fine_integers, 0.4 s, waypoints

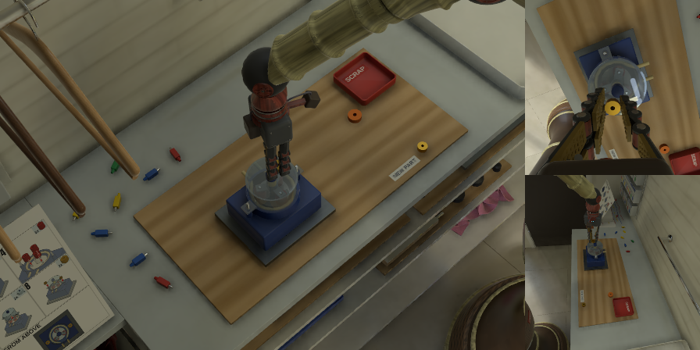R 603 359 215, 0 0 -100, 89 -46 0, 21. Camera -20 1000 1563, 39 -38 -84, -76 -64 -7
60284,35878,21526,-26858,-16269,-46,2141

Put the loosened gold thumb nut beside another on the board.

55455,22296,18297,-26891,-16294,103,1192
